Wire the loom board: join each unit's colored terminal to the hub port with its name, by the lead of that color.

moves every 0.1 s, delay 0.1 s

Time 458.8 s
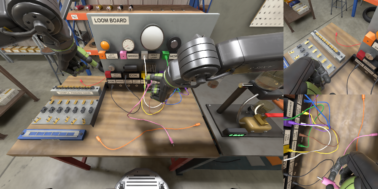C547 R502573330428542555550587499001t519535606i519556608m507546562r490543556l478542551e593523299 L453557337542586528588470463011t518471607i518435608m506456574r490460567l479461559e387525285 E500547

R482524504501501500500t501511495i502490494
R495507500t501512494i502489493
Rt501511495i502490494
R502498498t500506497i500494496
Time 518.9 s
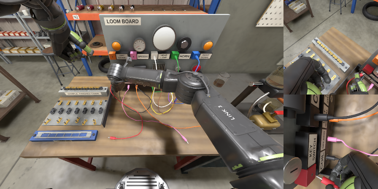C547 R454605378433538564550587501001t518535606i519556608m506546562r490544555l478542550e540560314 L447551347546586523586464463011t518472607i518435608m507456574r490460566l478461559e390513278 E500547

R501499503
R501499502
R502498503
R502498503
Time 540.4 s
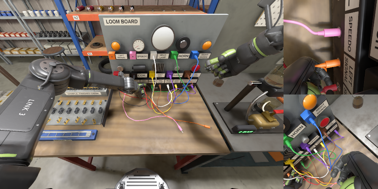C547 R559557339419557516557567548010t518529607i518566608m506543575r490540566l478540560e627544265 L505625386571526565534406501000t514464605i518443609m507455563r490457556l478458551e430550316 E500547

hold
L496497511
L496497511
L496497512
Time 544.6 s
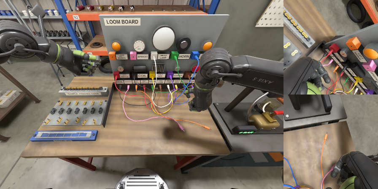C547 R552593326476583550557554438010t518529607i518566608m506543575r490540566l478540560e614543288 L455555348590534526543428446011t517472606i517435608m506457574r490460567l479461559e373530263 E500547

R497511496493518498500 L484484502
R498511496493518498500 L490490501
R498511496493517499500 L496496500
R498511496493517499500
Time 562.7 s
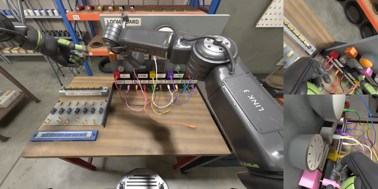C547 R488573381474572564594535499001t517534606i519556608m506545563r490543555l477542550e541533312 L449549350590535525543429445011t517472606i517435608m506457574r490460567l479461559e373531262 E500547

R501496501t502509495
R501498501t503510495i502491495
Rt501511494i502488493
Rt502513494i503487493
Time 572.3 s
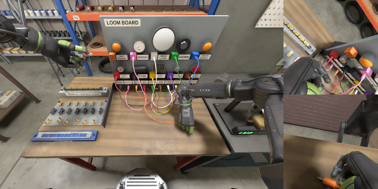C547 R568639317538592488470500405010t518529606i518565607m506543574r490541567l479539560e597554304 L449550350590535525543429445011t517472606i517435608m506457574r490460567l479461559e373531262 E500547

hold
hold
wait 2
Rt500503501i500497501
Rt500505500i500495500
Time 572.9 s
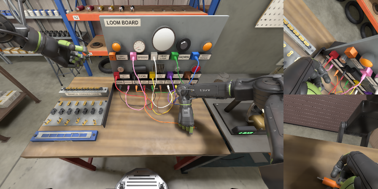C547 R568639317537592488470500405010t518529606i518565608m506543574r490541567l479539560e597554304 L449550350590535525543429445011t517472606i517435608m506457574r490460567l479461559e372531262 E500547

R501500499
Ri501495500
Ri501495500
Rt500501500
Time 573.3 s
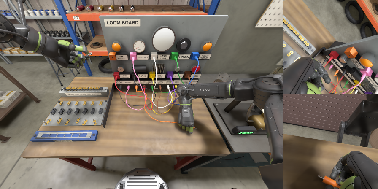C547 R568639317537592488470500405003t518533606i519559608m506543574r490541567l479539560e597554304 L449550350590535525543429445011t517472606i517435608m506457574r490460567l479461559e372531262 E500547

Rt500498500i500500499
Rt500501499i500498499m500500499r500500498l500501499
Rt500504498i500496498m500500497r500500497l500500497
Rt500505498r500500497
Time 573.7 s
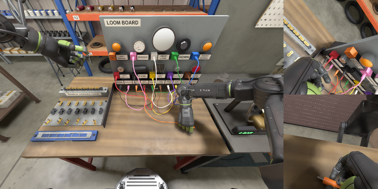C547 R568639317537592488470500405002t518534606i519558607m506543573r490541565l479539559e597554304 L449550350590535525543429445011t517472606i517435608m506457574r490460567l479461559e372531262 E500547

R500500499t501506498i501494498m500500497r500500497l501500497
Rt501504499i501496499m500500497r500500497
Rt500503499i500497499m500500497r500500497l501501498
Rm500500497r500500497l500500498
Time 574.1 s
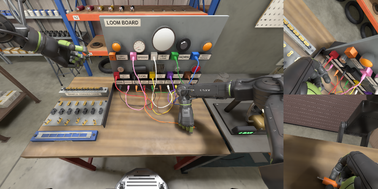C547 R568639317537592488470500405001t518534606i519557607m506543569r490540561l479539555e597554304 L449550350590535525543429445011t517472606i517435608m506457574r490460567l479461559e372531262 E500547

Rt500504498i501496498m500500497r500500497l500500498
Rt500505498m500500497l500500498
Ri501495498m500500497r500501497l500501498
Rm500501498
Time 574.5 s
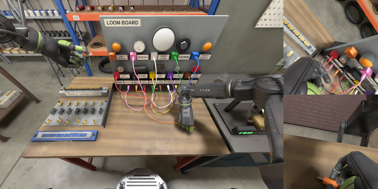C547 R568639317537592488470500405001t518534606i519557607m506543565r490541558l479540553e597554304 L449550350590535525543429445011t517472606i517435608m506457574r490460567l479461559e372531262 E500547

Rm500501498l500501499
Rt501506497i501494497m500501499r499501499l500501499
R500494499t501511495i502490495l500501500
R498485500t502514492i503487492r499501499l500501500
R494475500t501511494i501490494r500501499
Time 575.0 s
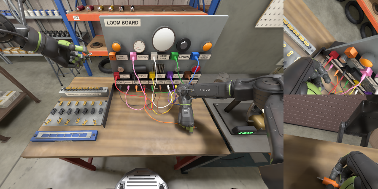C547 R568637317537592488470500405001t518535606i520556607m506545563r490542557l478541551e597553304 L449550350590535525543429445011t517472606i517435608m506457574r490460567l479461559e372531262 E500547

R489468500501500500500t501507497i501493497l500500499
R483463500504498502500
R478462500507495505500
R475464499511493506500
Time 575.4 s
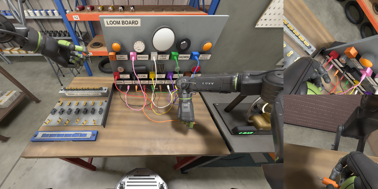C547 R562623317536593493472503404001t518535606i519556608m506545563r490543556l478542551e598545302 L449550350590535525543429445011t517472606i517435608m506457574r490460567l479461559e372531262 E500547

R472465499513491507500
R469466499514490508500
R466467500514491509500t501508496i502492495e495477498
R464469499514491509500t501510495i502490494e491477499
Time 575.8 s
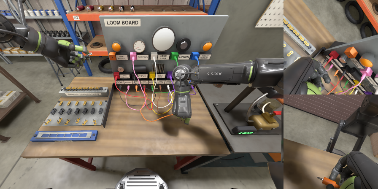C547 R548609318525596516484520403001t518535606i519556608m506545563r490543556l478542551e598535301 L449550350590535525543429445011t517472606i517435608m506457574r490460567l479461559e372531262 E500547

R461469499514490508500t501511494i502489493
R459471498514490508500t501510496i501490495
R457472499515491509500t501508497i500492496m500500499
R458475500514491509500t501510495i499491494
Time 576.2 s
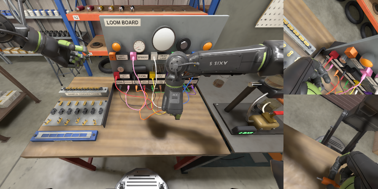C547 R531596319510592538494539408000t518535606i521556608m506545563r490543556l478542551e592526301 L449550350590535525543429445011t517472606i517435608m506457574r490460567l479461559e373531262 E500547

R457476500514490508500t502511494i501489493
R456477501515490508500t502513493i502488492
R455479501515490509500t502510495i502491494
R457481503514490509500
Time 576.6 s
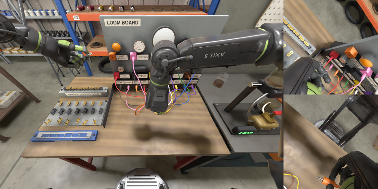C547 R511586321492581558501558418000t518535606i521556608m506545562r490543556l478542551e582520303 L449550350590535525543429445011t517472606i517435608m506457574r490460567l479461559e373531262 E500547

R458483504514490509500t501508496i499492495e476488503
R459485506515490509500e476489502
R461487507514491508500
R462488509514491508500t501510495i502491495
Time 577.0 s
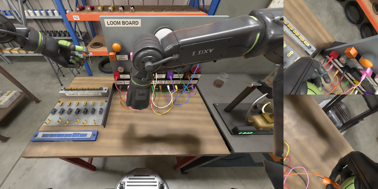C547 R491579324473565571504574433000t518535606i518556608m506545562r490543556l478542551e571515305 L449550350590535525543429445011t517472606i517435608m506457574r490460567l479461559e373531262 E500547

R464489511515490509500t501508496i501492496
R467491513515490509500t501510495i502491494
R470493515514490508500t501511494i502489493
R472494518514490508500t502513493i503488492
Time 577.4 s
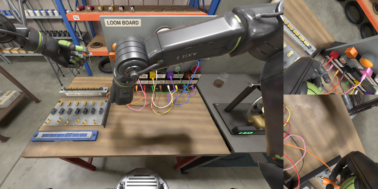C547 R475574330456545578502587451000t518535606i519556608m506545562r490543556l478542551e564516306 L449550350590535525543429445011t517472606i517435608m506457574r490460567l479461559e373531262 E500547

R474495520515490508500t502514492i503486491
R478496523515490509500t502515492e494509505
R481498525515490508500
R485498528515490508500
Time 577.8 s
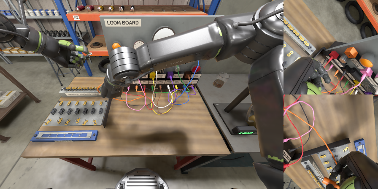C547 R463572340440522577497596471000t518535606i519556608m506545562r490543556l478542551e562520309 L449550350590535525543429445011t517472606i517435608m506457574r490460567l479461559e373531262 E500547

R487499530515490508500
R491499533514491509500
R493500535514491508500e505525508
R496500537512492506500e502519506
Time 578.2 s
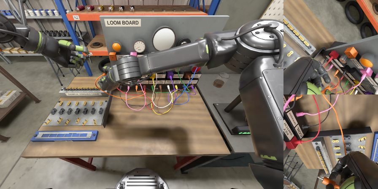C547 R456571353428498570488599490000t518536606i519556608m506545562r490543556l478542551e563530312 L449550350590535525543429445011t517472606i517435608m506457574r490460567l479461559e373531262 E500547

R498499539509495505500e497514504
R499499538505497503500
R500501534
R500497526
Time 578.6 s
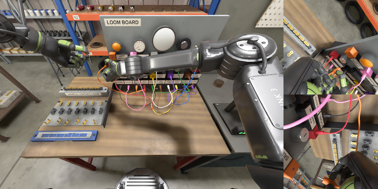C547 R454570369424486563483598500000t518536606i519556608m506545562r490543556l478542551e560532313 L449550350590535525543429445011t517472606i517435608m506457574r490460567l479461559e373531262 E500547

R501498519t501511494i502488493
R502498510t501507497i501493496
R502499503t501506497
hold
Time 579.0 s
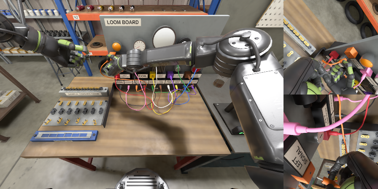C547 R454570377424486563483598500000t518535606i520556608m506545562r490543556l478542551e558530313 L449550350590535525543429445011t517472606i517435608m506457574r490460567l479461559e373531262 E500547

hold
hold
hold
hold
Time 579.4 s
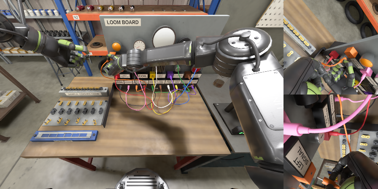C547 R454570377424487564483598500001t518535606i519556608m506545562r490543556l478542551e558530313 L449550350590535525543429445011t517472606i517435608m506457574r490460567l479461559e373531262 E500547

R501499497
hold
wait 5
R502499499
R502499501
